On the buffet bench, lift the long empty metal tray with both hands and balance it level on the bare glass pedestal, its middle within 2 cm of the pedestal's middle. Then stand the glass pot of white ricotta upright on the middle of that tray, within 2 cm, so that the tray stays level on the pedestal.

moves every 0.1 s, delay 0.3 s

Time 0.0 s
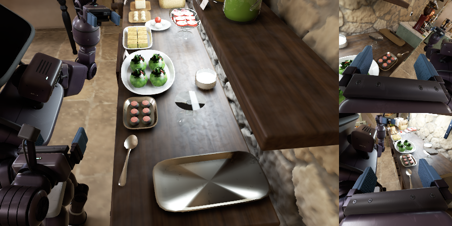C541 R440610357505508600599490496094e428682270 L440608512565506424427479435094e392690553

hold
R498496500 L498496500e495495501
R496487499500500499500e498489501 L496487499500500499500e486486502
R494477499500500498500e496480502 L494476499500500498500e480474502
R495472499500500498500e493474502 L494471499500500498500e478468502
R499474500e490474501 L498474500e478468502
R503479501500500501500e489478501 L503480501500500501500e478471501
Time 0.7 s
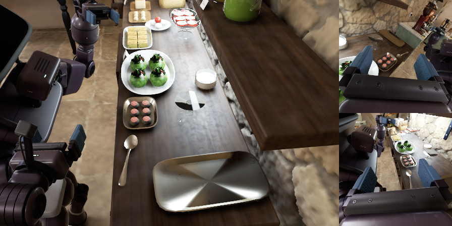C541 R439604357505507600599488496094e428677270 L439603512565505424426480435094e387685554

R506487501500500502500e487485503 L506488501500500502500e478477499
R507497500500501502500e490494503 L506498501500500502500e483487499
L505503501e490496500
Le497500501
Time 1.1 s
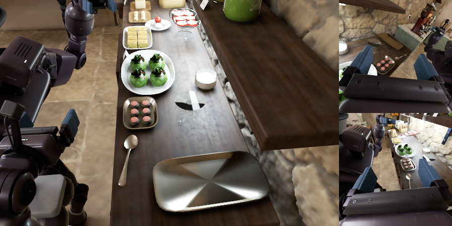C541 R439595357505507600599489496094e424668271 L439594512565506424426480435094e379672554

hold
hold
R503501500500501501460 L502499496500501503460
R511506500499502503460 L509502491500503506460
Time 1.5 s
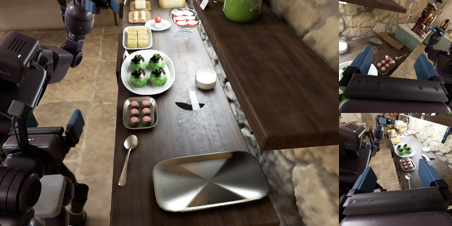C541 R441596357506507600599490495094e422668271 L440595512565506424427479435094e376672554

R517509500499504505460 L514501483500506510460
R523512499499506507500 L518500476500509513500
R533517499499509509460 L524501470500511517460
R540522498499510511460 L529502467500513520460
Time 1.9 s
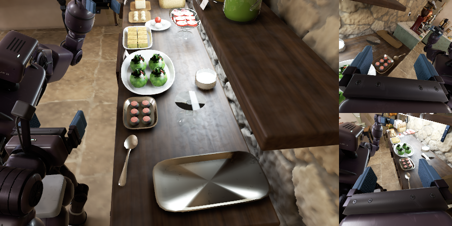C541 R445598357509509599599495491074e421668271 L444595507559513421425471440074e377667556

R543523498499511512500 L530502465500513522500
R543523498499511512500 L531503465499512521500
R540522498499511511500 L532506466498509519500
R536520499499510510500 L532509469497505517500e517454501
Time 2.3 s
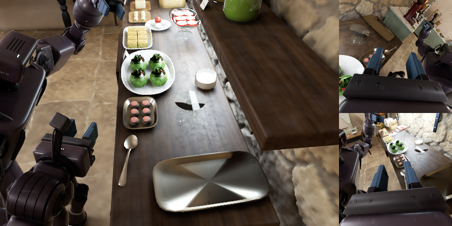C541 R461607356521512597597510478027e417668269 L456596493538527412427450453046e384650561

R535519499498510510500 L534513471496501515500e515459499
R537520498498510510500 L537517473495496513500
R540522498499511511500 L540522473494492511500e525490494
R543524498499511512500 L543527471493489511500e530504493
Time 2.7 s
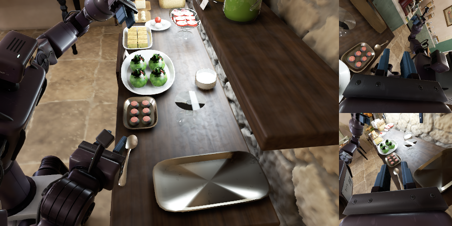C541 R474615356530517594592522466027e415664266 L468599482526530408436434460027e392631561

R544524498498512512500 L544529469493488511500e535509490
R544524498498512512500 L542530467494488511500
R543523497499512512500 L537529464495489512500
R543523497499512512500e517483503 L532531460496491513500
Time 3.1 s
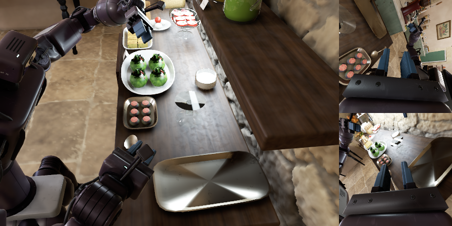C541 R491625355541525588581535453027e417657265 L485610470533527410454421459027e404629558

R544524497499512512500 L529532456497494514500
R544524498499512512500 L525532454498496514500
R544524498499512512500 L522531453500496514500
R543524497498512512500 L519532452502496513500
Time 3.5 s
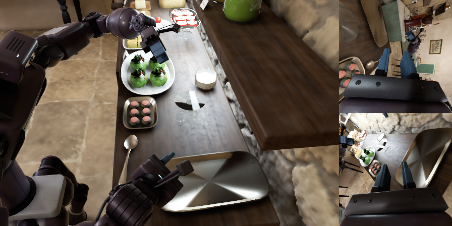C541 R509634354549534580565547440027e424650266 L499622455539529412474412460027e419632552

R543524497498512513500 L517533451505495511500
R543524497499512513500 L514535451510493508500
R543525498499512512500 L511535452515490505500
R541526498499511511500 L507535453520489502500
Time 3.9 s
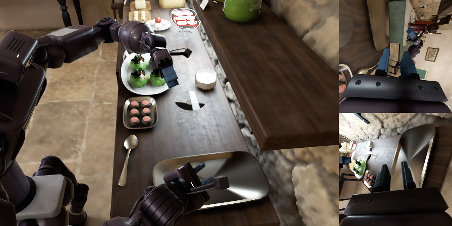C541 R529646353555547569542556429027e434648271 L508638433538540416495411455027e435633541

R539528500499510511500 L505535455522489500500
R535532502499509510500 L506538457522489498500
R530533504499508508500 L507540461519490498500
R523530504499505505500 L507541469514492498500
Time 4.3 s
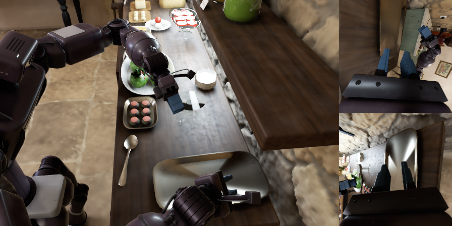C541 R543656352556555562525560424027e446651280 L511651417546559433505423436027e451628525

R516524505499503502500 L506537478509495499500
R509517504499502501500 L504528487506497499500
R505511503 L503517492e505506489
L501508497
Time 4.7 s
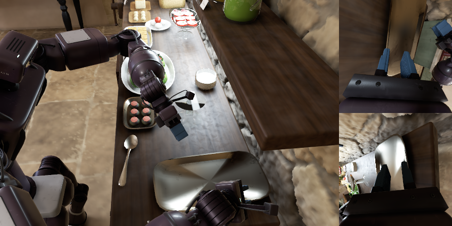C541 R553668354556561557514560421027e452656287 L514667404554570453512438422027e461634508

R501502501
hold
R500500500 L500500500
R500502500 L501502500
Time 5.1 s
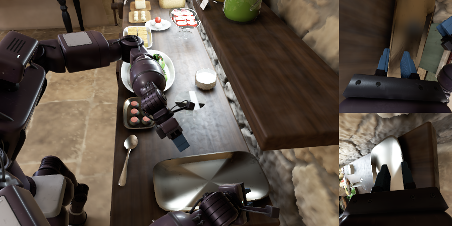C541 R555671354556561556513560421027e453657289 L515672402555570455512440421027e462636505

R500506500 L504505500
R500510500 L505508500
R500516500 L504512500
R500518500 L501515500
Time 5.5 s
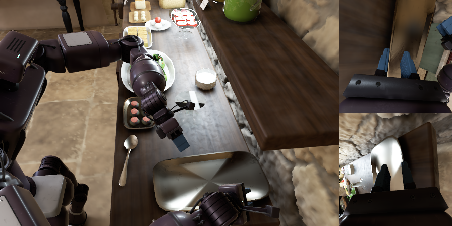C541 R555673354556561556513560421027e453657289 L516673402555570455512440421027e462636505

R500516500 L500513500
R501510500 L500509500
R500505500 L500504500
R500503501 L500503499
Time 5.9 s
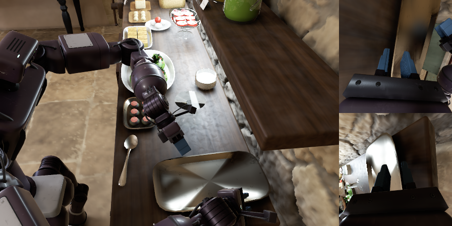C541 R555679355556561556513560421027e452660289 L516678402555571455512440421027e462640504

R499502505 L501501495
R499502509 L501501492
R498501510 L502501490
R499501509 L502501491
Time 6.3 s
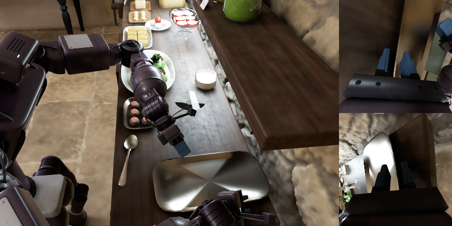C541 R554680356556561556513560421027e452661290 L516679401555571455512440421027e462641504

R499501505 L501501494
R500500502 L500500498
hold
hold
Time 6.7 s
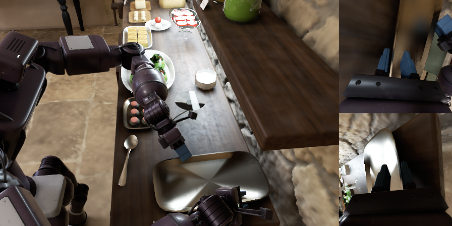C541 R554681359556561556513560421027e453662291 L517680398555571455512440421027e463642500

R500501499500500500473 L500500501500500500473
R500501498 L500501502
R500501498 L499501502
R500502498 L499502501
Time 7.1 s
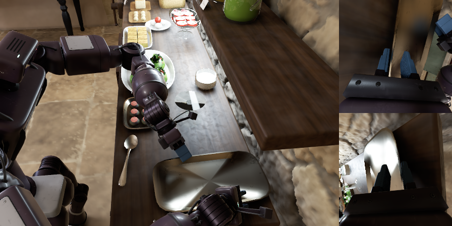C541 R554681359556561556513560421027e453662291 L517680398555571455512440421027e463642500

hold
L500501500
hold
hold
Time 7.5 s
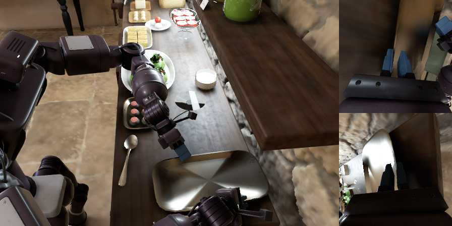C541 R554682358556561556513560421004e452662291 L517681399555571456513440421005e463643501

hold
R500495503500501501500 L499494500
R499488504 L499488502
R498478508 L498478506
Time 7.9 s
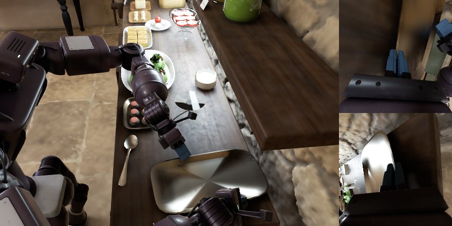C541 R554682358556561556514560421004e452662290 L517681399555571456515440422004e463643501

R497471512 L497471510501503499500e498478511
R497466520 L497467518e494474518
R496466527 L496466525e491475524
R495467533500501501500 L495467531e487478529
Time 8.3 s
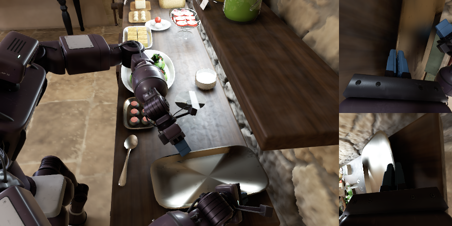C541 R553673361557560556513561421004e454659290 L517672403555571456514440421004e462638504

R494469535 L494469533500503499500e485479531
R494469536 L495470534
R494469536500501500500 L495470534501503499500
R493471537 L495472536
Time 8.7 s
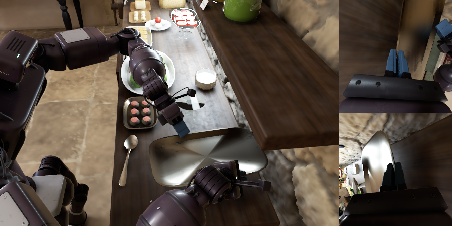C541 R552661373557561555512561421004e459655295 L515660416554571455514440422004e457629515

R493475539500501501500 L494475537
R493482542 L494483540500503498500e473487531
R492490544500501501500 L494490542e470489531
R492497545 L494497543e469493530
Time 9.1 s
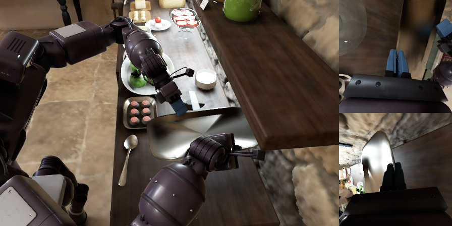C541 R550652386558560555512560421004e465652302 L513651429553571455513440421004e449623527

R492499546500501501500 L493499544501503499500e468495529
R492501546500501501500 L493500544e468496527
R492501546 L494500544500503499500e467495525
R492501545500502501500 L494500543e467494522
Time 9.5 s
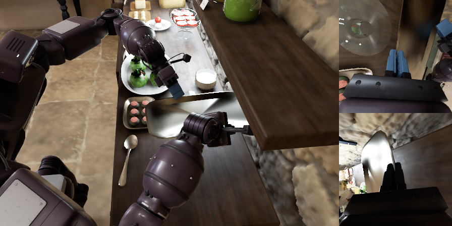C541 R547650404558560554511560421004e471652314 L511649447553571454512440421004e437619539

R491502544 L494502542
R492505540 L494506538
R493509534 L495508532500503499500
R495509525 L497508522
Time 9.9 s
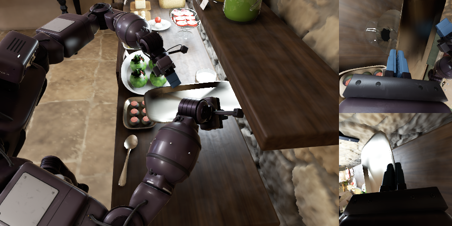C541 R544651421560560553510560421004e475652326 L509650465552571453511440421004e424617549

R496505516500501501500 L498504514
R498501508 L499501505
hold
R499499502
